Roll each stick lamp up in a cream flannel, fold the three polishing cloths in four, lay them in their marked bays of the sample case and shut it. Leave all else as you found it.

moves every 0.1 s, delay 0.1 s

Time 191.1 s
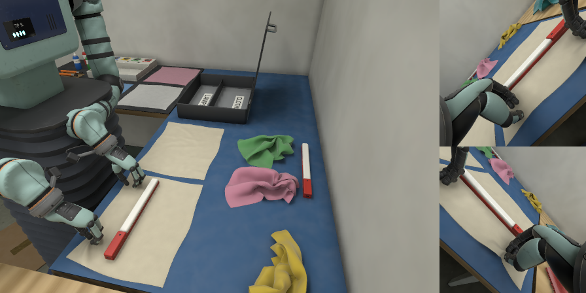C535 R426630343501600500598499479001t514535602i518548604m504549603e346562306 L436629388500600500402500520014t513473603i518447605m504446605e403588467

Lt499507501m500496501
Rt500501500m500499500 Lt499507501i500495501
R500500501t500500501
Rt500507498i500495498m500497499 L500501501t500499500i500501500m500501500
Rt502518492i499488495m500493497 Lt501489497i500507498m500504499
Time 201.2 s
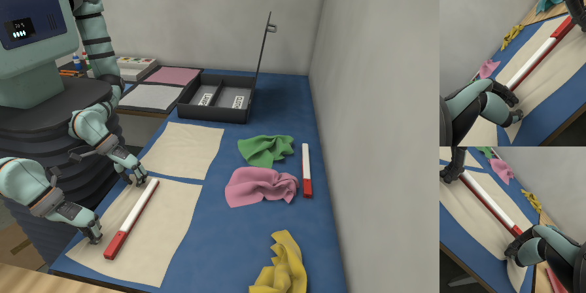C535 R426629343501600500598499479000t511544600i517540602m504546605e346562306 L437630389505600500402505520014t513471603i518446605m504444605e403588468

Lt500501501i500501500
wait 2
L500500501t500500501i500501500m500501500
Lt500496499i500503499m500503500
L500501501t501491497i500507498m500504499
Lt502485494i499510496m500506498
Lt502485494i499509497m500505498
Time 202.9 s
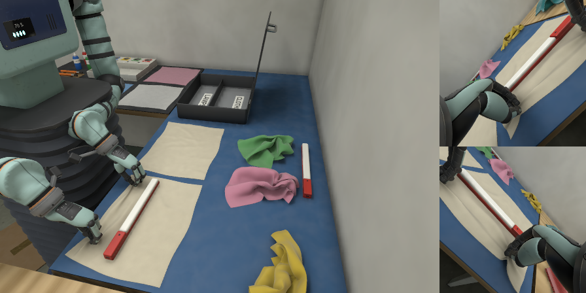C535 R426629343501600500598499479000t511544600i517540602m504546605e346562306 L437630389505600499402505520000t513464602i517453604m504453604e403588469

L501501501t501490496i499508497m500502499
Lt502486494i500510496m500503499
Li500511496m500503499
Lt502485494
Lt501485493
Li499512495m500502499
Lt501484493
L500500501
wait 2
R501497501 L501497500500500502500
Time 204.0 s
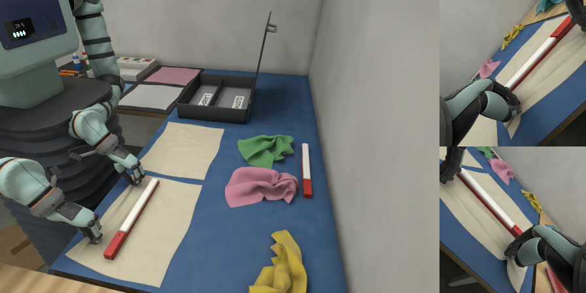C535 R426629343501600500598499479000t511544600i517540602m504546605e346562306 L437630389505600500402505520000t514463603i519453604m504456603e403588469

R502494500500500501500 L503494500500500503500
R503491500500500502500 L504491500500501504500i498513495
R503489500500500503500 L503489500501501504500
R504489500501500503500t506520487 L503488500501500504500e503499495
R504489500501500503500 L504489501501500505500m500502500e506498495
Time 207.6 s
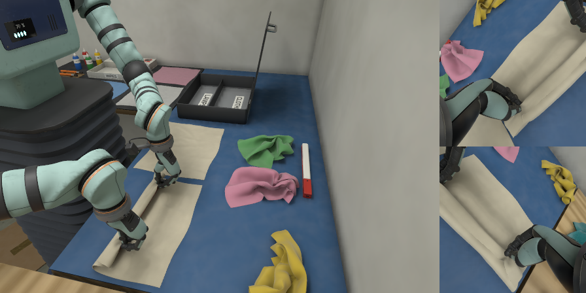C535 R448624337450586511584551482000t511544600i517539602m504546605e385559304 L458625384450586511416449518000t514462603i520454605m504456604e434574454

R502502500499500495500 L503503501499500495500
R501502500499500496500 L502502500499500496500
R501501500499500497500 L501501500499500497500
R501500501499500498500
hold
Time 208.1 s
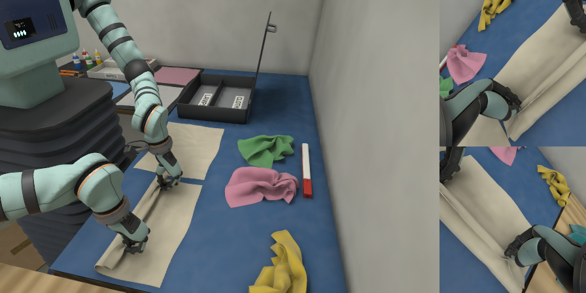C535 R450627337457590509588544482000t511544600i517539602m504546605e383560305 L460626383457590509412456519000t514462603i520454605m504456604e434573455

hold
hold
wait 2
R499498501
L499499501
hold
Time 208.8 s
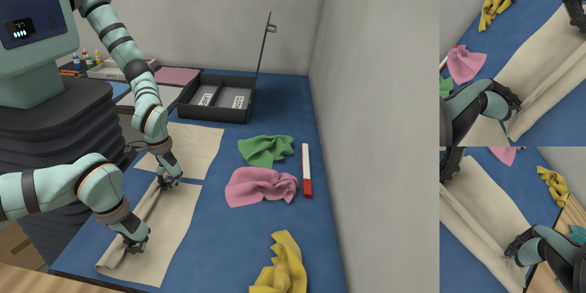C535 R450627337457590509588544482000t511544600i517539602m504546605e383560305 L460627383457590509412456519000t514462603i520454605m504456604e434573455

hold
Rt505517490i499488494m500488494 Lt501485493i497513495
R500498500t504506497i499496498m500494497 L500499501t500494497i497507497m500500499
Rt503491503i500506502m501501499 Lt499504501i498500500m500497501
R501498501t503485505i501509503m501505501 L501498501t499508501i498498500m500496501
R502498501t502484505i501510502m501507501 L501498501t499511502i498495500m500494502
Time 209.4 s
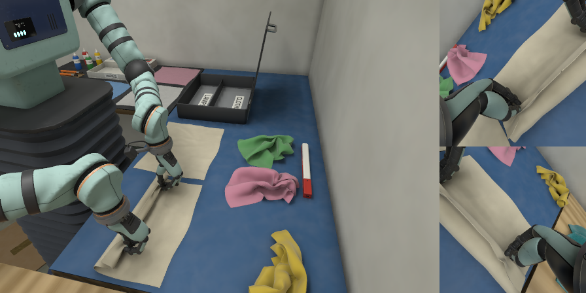C535 R450627337457590509588544482000t511545600i517541603m502543604e383560305 L460627383457590509412456519000t513463603i519454605m503455604e434573455

Ri500507502m500505502 L501498501i499496500m500496501
R501497500t502487503i500506501m500506501 L501498500i499496500m500496500
Rm500503500 L501498500t500504500i500498500
R500497501t500495500i500504500m500504500 Lt500505500i500497500m500497500
R500497501t500498500i500502500m500502500 L500497501500500499500t501502500i500498500
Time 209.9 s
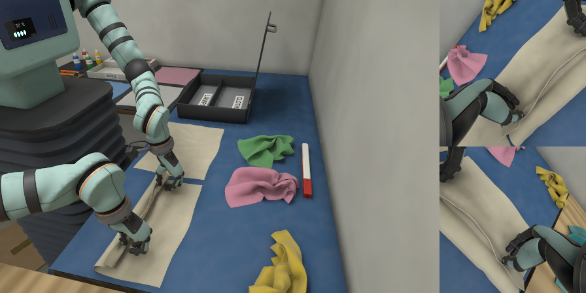C535 R451626337457590509588544482010t513528604i518551605m503551605e384560305 L461626383457590509412456519012t512473605i517449605m503449605e435573455

R499496501500500498500t500496500i500504500m500504500 L499496501500500498500t500503500i500496500m500496500
R498495502499500496500i500502500 L498495501499500497500t500501500i500498500m500497500
R497493502499500494500t500495500i500504500m500504500 L496493501499500494500t500503500i500496500m500496500
R496491502498500493500t500498500i500502500 L496491501498500492500t500502500i500498500m500498500
R495490503498500492500t500496500i500505500m500504500 L495490501498500491500t500504500i500496500m500496500
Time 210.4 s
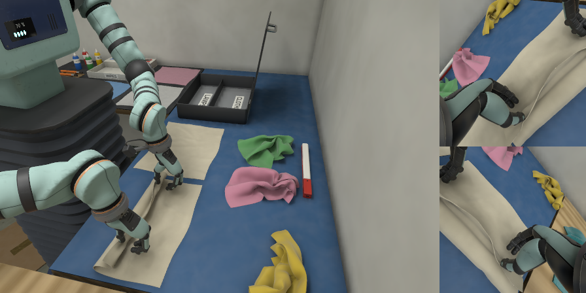C535 R451624337462592508590538481019t513523604i518555605m503556605e381560304 L461625383462592508410461519020t512477605i517445605m503444605e434574456

R496490503498500491500t500498500i500502500m500502500 L495490500498500491500t500502500i500498500m500498500
R497492502499500493500t500495500i500505500m500504500 L495492500498500493500t500505500i500495500m500496500
R497493502499500494500i500503500 L496494501499500495500m500497500
L499496501499500497500
Li500499500
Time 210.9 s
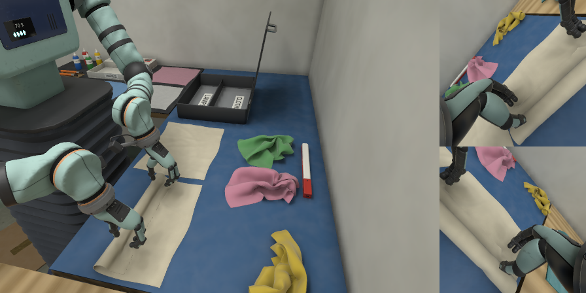C535 R449620337476597505595525480029t513518604i518561605m503560605e375559302 L459621383475597505405475520030t512482605i517439605m503440605e432576459

hold
hold
R497498502499500496500t500498500i500502500m501502500 L496498501500500496500t500501500i500499500m500498500
R494498502498500492500t500497500i500503500m501503500 L493498501499500491500t500502500i500498500
R491499503497500489500 L492499502498500488500t500503500m500497500e498504507
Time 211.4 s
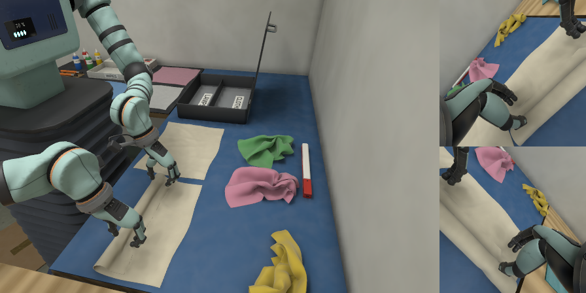C535 R449620338479598505596522480032t512517604i518562605m503562605e373560302 L459621382479598505405478520033t512483605i517438605m503438605e431576459

R490499503497500487500t500498500i500502500m500502500 L491500502497500487500i500498500e498504508
R491499503497501486500t500498500i500502500m500502500 L490499501497500486500t501503500i500498500m500498500e495505506
R491500503497501485500t500497500i500502500m500502500 L490499501497500486500i500498500e494504505
R491500503497500486500i500502500m500503500 L490500501497500487500t500503500i500497500m500497500
R491500503497500487500i500502500 L491500501497500487500t500502500m500498500
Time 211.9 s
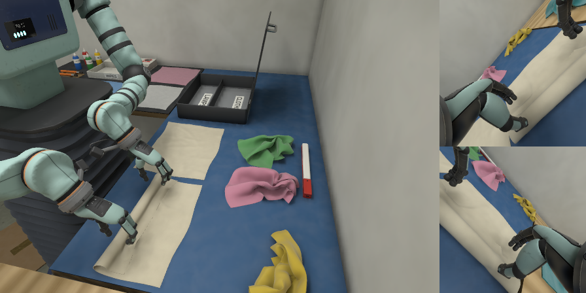C535 R445621338503600500598497479039t512514604i518565605m504565605e360563304 L455621383504600500402504520039t513487605i518435605m503435605e429579463

R493501503497500489500t500497500i500503500m500503500 L493500502497500490500t500503500i500497500m500497500
R495501502498500492500 L495500502498500493500
R497501502499500495500m500501500 L497502502499500495500
R498503502499500497500 L498503501500500496500
R499505501499500498500 L498505501
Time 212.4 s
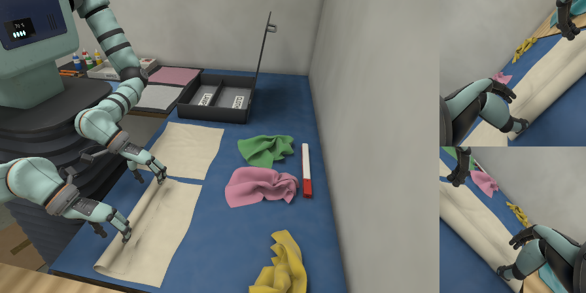C535 R443622339521598496596479479046t512510604i518569605m504569605e350565308 L452622383521598496404522520046t513490605i518432605m503432605e426580464

R498506501499500498500 L499506501499500498500
R498506501 L499506501
R499506501500500498500 L499506501499500499500
R499505502 L499505501500500499500
R499504501499500499500 L499504501500500499500
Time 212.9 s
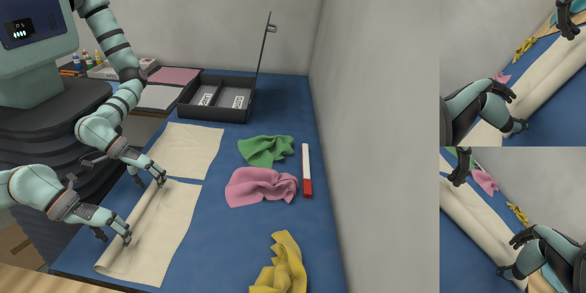C535 R442626339524597495595475480046t512510604i518569605m504569605e348567310 L452625383525597495405525520046t513490605i518432605m503431605e426581464

hold
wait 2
Rt501502500i500499500 Lt500498500i500501500m500501500
Rt501507500i500496500m500498500 Lt500492499i500505499m500503499
Rt500503500i500498500 Lt500497500i500501500m500501500
Rt500505500i500497500 Lt500491499i500505500m500503500
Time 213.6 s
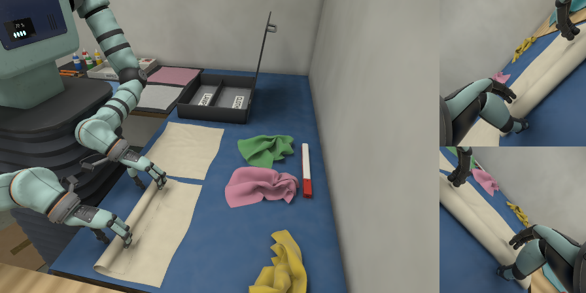C535 R442627339525597494594474480044t513512604i518568605m504568605e347568311 L452627383525597495405526520043t513488605i518433605m503432605e425581464

R500499501t500509499i500494499m500496499 L500500501t500499500i500502500
Rt500502500i500496500m500496500 Lt500499500i500501500m500501500
Rt500505500i500496500m500497500 Lt500493499i500505499m500503499
Rt500497500i500500501 Lt500500501i500501500m500501500
Rt500499500 Lt500495500i500504500m500502500
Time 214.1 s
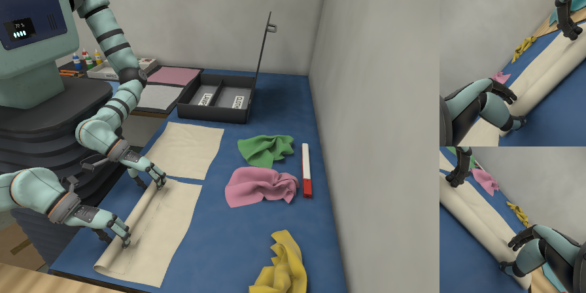C535 R442627339525597494594474480032t513518604i518562605m504564605e348568311 L452627383525597495405526520034t513482604i518437605m503435605e425581464

R499499501t500504499i500496499m500498499 L499499502t500501501i500500501
Rt500501500i500498499m500498500 Lt500499499m500500501
R500499501t500502500i500496499m500499500 Lt500492498i500504499m500503499
Rt501507499i500494499m500497500 Lt500501500i500502500m500504500
Rt500499500i500500501m500498500 Li500501500
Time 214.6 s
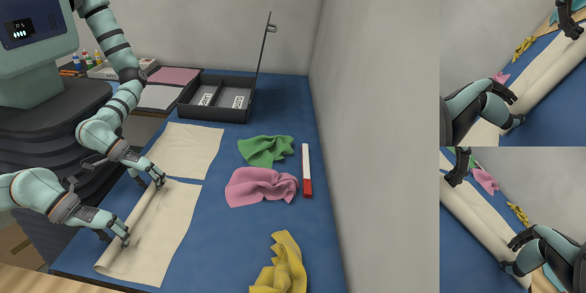C535 R442627339525597494594474480028t513520604i518559605m504562605e348568312 L452627383525597495405526520028t513479604i517439605m503437605e425581464

Rt500503500i500499500 Lt500501500i500501500m500500501
Rt500509498i499494499m500496499 Lt501492499i500506499m500501500
R499499500t501516496i499489497m500494499 L500500501t501484496i500510498m500504499
Rt501515496e502498497 Lt501484495i500511497m500505498
Rt501515496i500489497m500496499 Lt501486496
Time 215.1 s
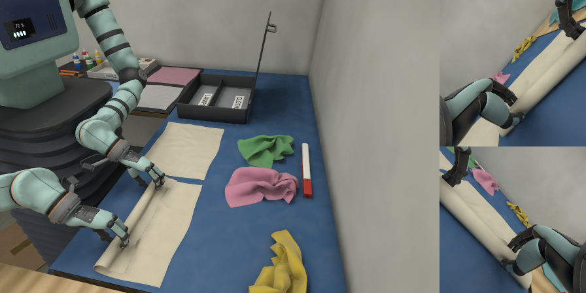C535 R442627339525597494594474480021t513524604i518558605m504558604e348568311 L452627383525597495405526520022t513476604i518442605m503441605e425581464

Rt501514496
R500500501t501509498i500492498m500497499 Lt501488497
Rt500504500i500496500m500499500 Lt501486496i499512497m500505499
R500501501
Rt500504499i500495499m500498500 Li499513497
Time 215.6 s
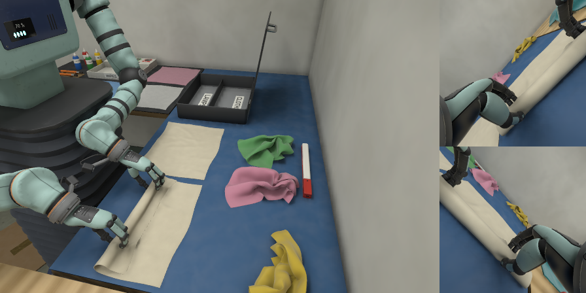C535 R442627339525597494594474480021t513524604i518557605m504558605e348568311 L452627383526597495405526520021t513475604i518441605m503441605e425581464

Rt500506498i500493498m500497499 L500500501t501485496
Rt501507498i500492498m500496499
Rt501509498i500492498 Lt502485495
Rt501510498i499491498m500496499 Li500514496m501506498
Rt501511497
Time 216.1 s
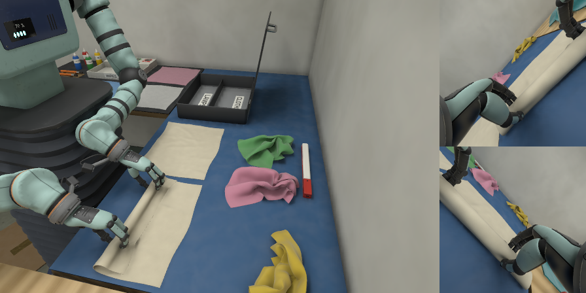C535 R442627339525597494594474480022t513523604i518558605m504558605e348568311 L452627383526597495405526520021t513474604i517441606m503441605e425581464

Rt501512497i499490498m500495499
Rt501513496i500489497 Lm500506498
R500499501501500503500t501514496i500488497 L500500501500500503500e505497499
R501499501502500507500t501515495m500494498 L501499500501501507500
R503498501503500511500t501516495i499487496 L502499500502501511500
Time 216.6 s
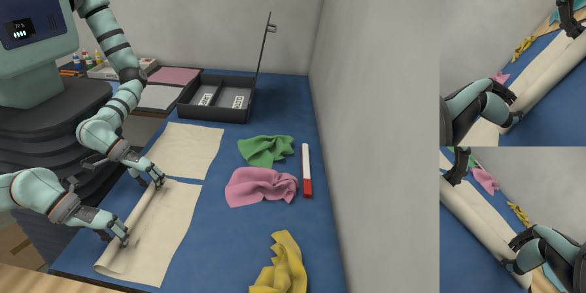C535 R442627339524597495595476480021t513523604i518557606m504558605e349567310 L452627383524597495405524520020t513474604i518441605m504441605e426580464

R503497500503500514500t501517495 L502498500503500513500
R503497500503500515500m500494498 L503497500503500515500
R503496501503500515500 L503497500503500515500
R503495501503500515500 L503496500503500515500
R503496500503500515500 L503496500503500515500
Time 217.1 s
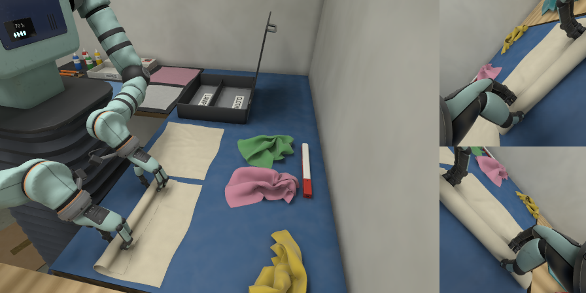C535 R443627339499600500598501479021t512523604i517556605m504557605e359564305 L453627382499600500402499521020t513475604i518442605m504442605e428579463

R504497500504500516500 L503497500503500515500e507494493
R504497500504500516500i500488497 L503497500503500515500
R504496500503500516500 L503497500503500515500
R504497500503500516500 L503498501503500515500
R503498500504500515500t502518494 L503498500503500515500
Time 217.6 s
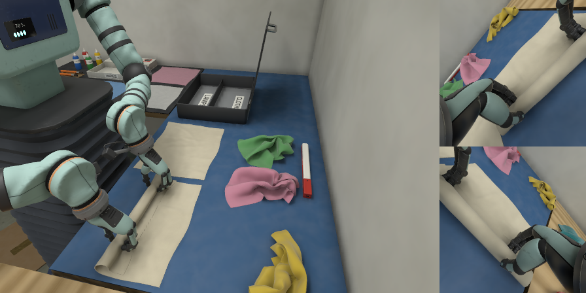C535 R444626339470595506593530480020t512523604i517556605m504556604e373561303 L454626382470595506407469520020t513475604i518443605m504442605e431576458

R502500500503500515500t502516496 L502500500504500514500t501488497i500509498e510491489
R502502500503500514500m500498500 L503503501504500513500t500494499i500503500e515488491
R503502500503500514500t501504499 L504504501503500513500i500501500m500500501e516486492
R503502500503500513500t501505498i500495499m500498500 L502502500503500513500t500497499i500503499m500501500e515485491
R501501500503500513500t501507498m500497500 L501501501503500513500t501495499i500504499m500502500e514484490
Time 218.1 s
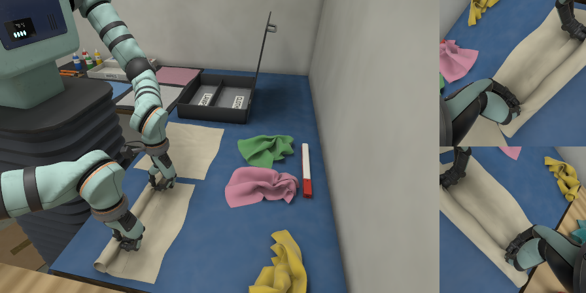C535 R446625339445583512581556482000t513536601i517547603m504551603e386559305 L455625382445583511419444518002t513463601i517452603m504447603e437570452

R500500500502500512500i500494498 L501501501502500512500t501494498i500505498m500503499e512484489
R501500501502500511500i500494498m500498500 L501501501502500511500i500506498e510484488
R501500501502500510500t501506498 L501500501502500510500t501493498i499507498m500502500
R501501500502500508500t500503500i500495499 L502500501502500508500e505488488
R501500500501500505500t500500501i500497500m500501501 L501500501501500505500m500502500
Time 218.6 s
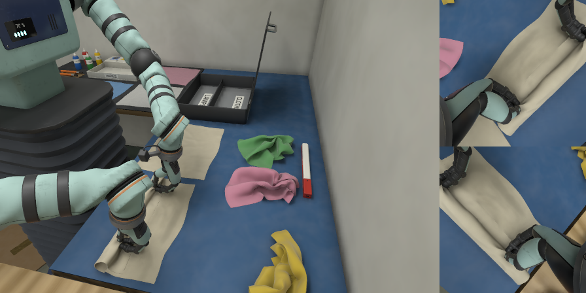C535 R446626338428567516566574486000t514537601i518547604m504548603e396558309 L456626382428567515434426515000t514463601i518452604m504450603e443562446

Rt500498501i500498500
Rt500498501 Lt501496499i500505499m500501501
Rt500497501i500499500m500500501 Lt501498500i500504499m500499501
Ri499500500 Lt500501501i500502500
Rt499497501m500500501
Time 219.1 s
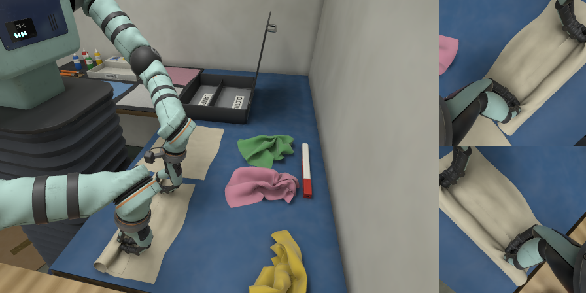C535 R447626338425564517562577487000t513535603i518546605m504549604e398558310 L456626381425564516438423514000t513463602i517452604m504451604e444560444

Ri500501500 Lt500502501i500501500m500499501
Lt500502501i501500500
hold
hold
R499498501499499499500t500498501i500501501m500501500 L499498502500500499500t500502500i500498500
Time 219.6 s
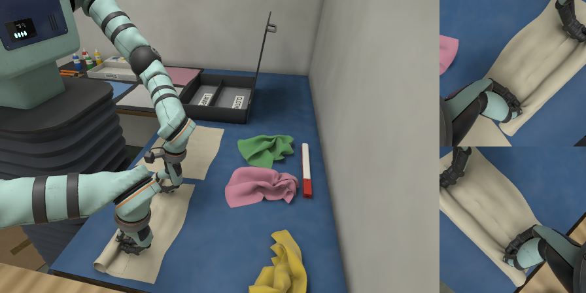C535 R447626338425564517562577486003t513532604i518547605m504549605e398558310 L456626382425564516438423514002t513466604i518453604m504450605e444560444

R500497501499499498500t500497501i500503501m500502500 L500497501500500498500t500504500i500496501m500499500e503496502
R501496501500500497500t500493500i500507500m500505500 L500497501500500497500t499508500i500493501m500496500e506495503
R501496501499500497500t500497500i500503500m500501500 L500496501499500497500t499506501i500496501m500498501e505497504
R500497501499500497500t500494500i500506500m500505500 L501496501499500496500t500507500i500494500m500496500e504499505
R500496501499500496500t500498500i500502500m500502500 L500496501499500496500t500504500i500497500m500498500
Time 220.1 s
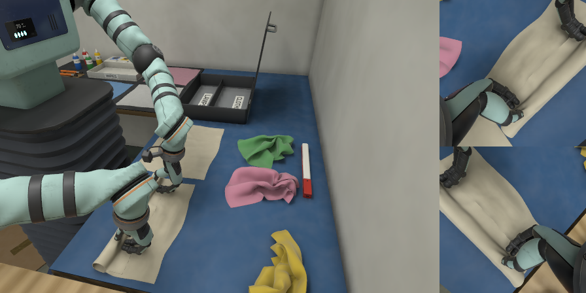C535 R447625338427567515565574486012t513527605i518552605m504552605e397558309 L457625382427567516435426514013t513473604i518448605m504447605e446559446

R500496500499500495500t500494500i500505500m500506500 L500496502499500496500t500505500i500495500m500496500
R500496500499500495500t500498500i500501500m500501500 L500496502499500495500t500503500i500498500m500498500
R499496501499500494500t500495500i500505500m500505500 L499496501499500494500t500504500i500496500m500496500
R498495502498500492500t500498500i500502500m500501500 L498495501499500493500i500498500
R497495502497500490500t500495500i500505500m500505500 L497495502498500491500t500504500i500496500m500495500
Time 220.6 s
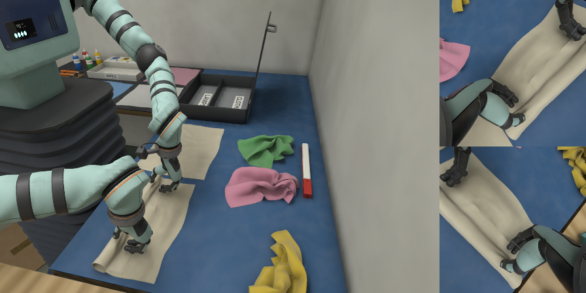C535 R448624338434574514572568485021t512522605i518556605m504556605e393558307 L457624381434574514428433515023t512478604i518443605m504443605e448560449

R496495502497500489500t500498500i500502500m500501500 L496495502497500488500m500497500
R495495502497500487500t500495500i500505500m500505500 L496495503497500486500t500504500i500496500m500496500
R495495502497500485500t500498500i500501500m500501500 L495495502497500486500m500498500
R495495502497500485500t500495500i500505500m500505500 L494495502497500485500t500504500i500496500m500496500
R494495502497500485500t500498500i500501500m500502500 L494495502496500485500i500498500m500498500
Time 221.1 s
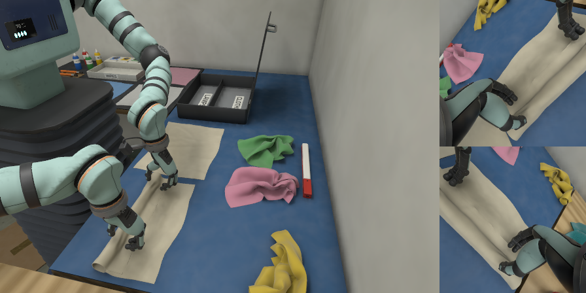C535 R447623338453588509586548482032t512517605i518562605m504562605e383558303 L456623382453588510414452518033t512483604i518438605m504438605e448562456

R494495502497500485500t500495500i500505500m500505500 L495495502496500485500t500504500i500496500m500496500
R495496502497500485500t501498500i500501500m500501500 L495496502497500485500i500498500m500498500
R495496502497500486500t501495500i500505500m500505500 L495496502497500486500t500504500i500496500m500496500
R495496502497500487500t500498500i500502500m500501500 L495496502497500488500i500498500m500498500
R496497502497500490500t500495500i500505500m500505500 L496497502498500490500t501504500i500496500m500496500
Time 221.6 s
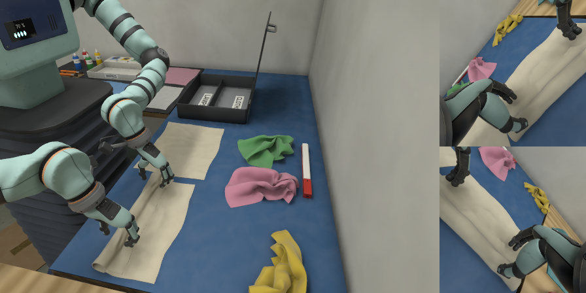C535 R445621339480598504596521480040t513513605i518565605m503566605e370559301 L454621382480598504404480520042t512488604i518434605m504433605e447565460

R497498502498500492500e489500500 L497498502498500492500
R498498502499500495500
L499499501500500499500
hold
hold
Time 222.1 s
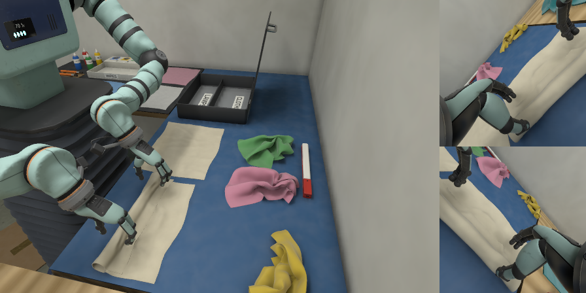C535 R444620339492600501598508479049t513508605i518570605m503570605e364560302 L454621382492600502403491521049t513491604i518430605m504430605e446566461

R498500501500501499500t500501500m500499500 L498499501499500498500m500501500
R496501502499501497500 L496500502499501497500t500499500i500501500
R494501502499501496500i500499500 L495501502499501496500
R494502502499501496500t500502500i500498500m500498500 L495502502499501496500t500498500i500502500m500502500
R495503502499500496500t500504500i500497500 L496503502499501496500t500495500i499503500
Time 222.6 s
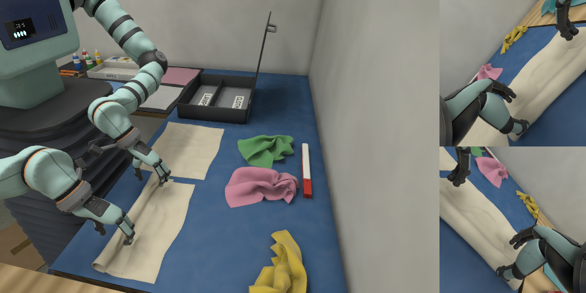C535 R443621339496600501597505478048t513509605i518570605m503570605e362561302 L453621383496600501402496522048t513491604i518430605m504430605e445567461

R496503502499500497500t500501500i500499500 L497503501499501497500t500499500i499500500m500501500
R498504502 L498504501i500501500
R499505502500500499500 L499504501500500499500
R499505501 L499505502
R499505501500500499500 L499506501500500499500e500499498
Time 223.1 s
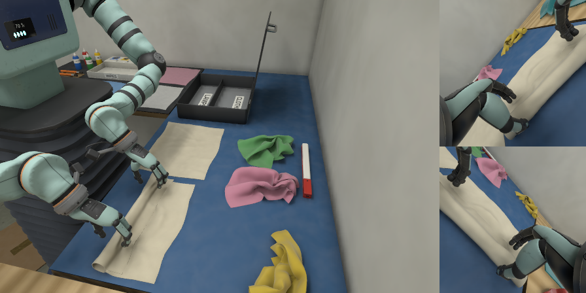C535 R442624339500600500597500478045t513511605i518568605m503568605e359563304 L452624383500600500403500523045t513489604i518432605m504432605e444568461

R499505501 L499506501e501499498
R499505501i500499500 L499505501m500501500e500500499
R499504501 L499504501e499501499
R499503501 L499503501499500499500e499500499
hold
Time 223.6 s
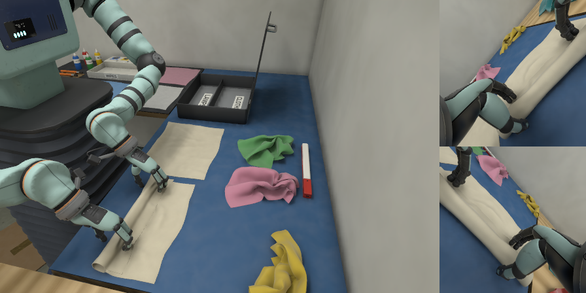C535 R441628339501600500597499478045t513511605i518568605m503568605e358564305 L452628383501600500403501523044t513489604i518432605m504432605e444568460

hold
R499499501499500499500
hold
R500498501
Rt500503500i500497500m500497500 Lt500497500i500503500m500502500
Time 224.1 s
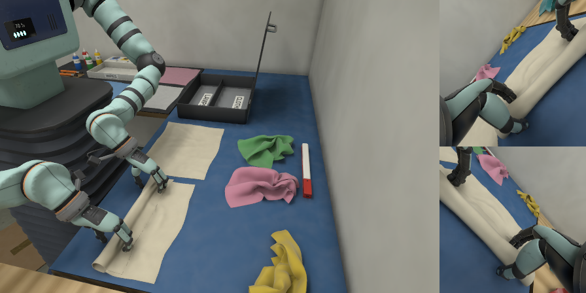C535 R441628339502600499597498478045t513510605i518568605m503568605e358564306 L452628383502600499403502523044t513489604i518432605m504433605e443568460

Ri500498500m500499500 Lt500495500
Rt500509499i500494499m500497499 Lt500498500i500502500m500502500
Rt500501500i500499500m500499500 Lt500496500i500503500m500502500
Rt500506499i500496499m500497499 Lt500498500m500503500
Rt500500501i500499500m500498500 Lt500496500m500501500
Rt500503500i500498500m500499500 Lt500490499i500506499m500504499
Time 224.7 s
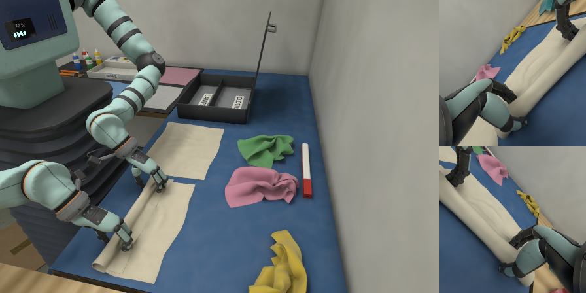C535 R441628339502600499597498478036t513516604i518563605m504565605e358564306 L452628383502600499403502523036t513485604i518436605m504436605e443568460

Rt501508499i500495500m500498500 Lt501484497i499510498m500505499
Rt501514497i500491499m500495499 Li499510498m500506499
Rt501515496i499490498m500494499 Lt501488497i500509498m500506499
Rt501513497i499490498m500494499 Lt501490498
Rt501513497i499489498 Lt501487497i500510498
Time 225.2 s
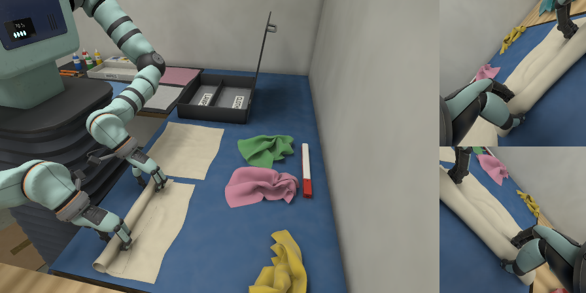C535 R441628339502600499597498478025t513523604i518560605m504561604e358564306 L452628383502600499403502523026t513478604i517440605m504440605e443568460

Rm500496499 Lm500505499
Rt501512497i500490498m500496500 Lt501485496i499510498m500505499
Rt501511497i500490498m500496500 Li499509498m500504499
hold
Rt501512496i500490497m500496499 Lt501488497i500510498m500504499
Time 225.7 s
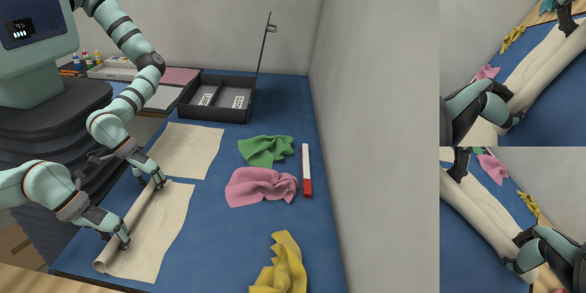C535 R442628339502600499597498478017t513526603i517556605m504557605e358564306 L452628383502600499403502523019t513475603i517443605m504443604e443568460

Rt501513496i500489497m500495499
Lt501487496m500505499
Li500510497
Rt501514496 Lt501486496m500505499
hold
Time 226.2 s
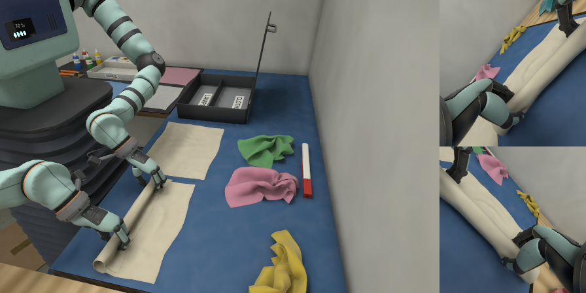C535 R441628339502600499597498478016t513526604i518555605m503555605e358564306 L452628383502600499403502523019t513475604i518444605m503444605e443568460

R500498501501500502500 L500498501501500502500i499510497
R500498501501500505500i499489497 L500498501501500505500
R501497500502500507500m500495499 L501497500501500507500
R502496500502500509500m500495498 L502496500502500509500
R503496501502500511500t501515495 L503496500503500511500
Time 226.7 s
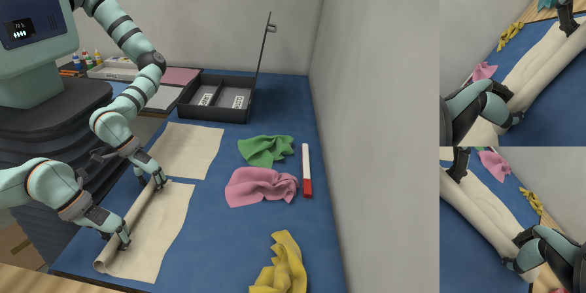C535 R442628339494600502597507478016t513526604i517555605m503555605e361563305 L452628383494600501403493523018t513475604i518444605m503444605e444568460

R503496501503500513500i500488497 L503496500503500512500
R503496500503500513500 L503497500503500513500
R503496500503500513500 L503497500503500513500i500511497
R503496500503500513500 L503496501503500513500
R503496500503500514500 L503496501503500514500m500505498
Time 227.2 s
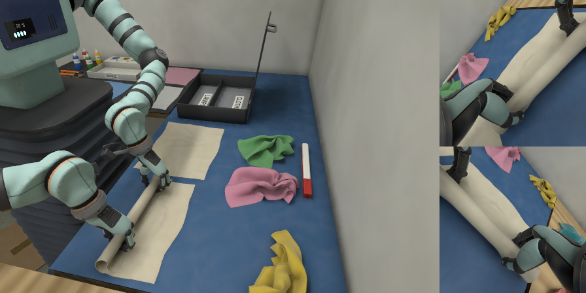C535 R443627339470595507593531479015t513526604i518554605m503554605e371561303 L453627382470595508407469521018t513475604i518445605m503444605e447565459

R503496500504500515500 L503497500503500514500t501486496
R504497500504500515500 L504498500504500515500
R504498500503500515500 L505498500504500515500
R504497500503500515500m500496499 L504497500503500514500
R504497500503500514500 L503498500503499513500
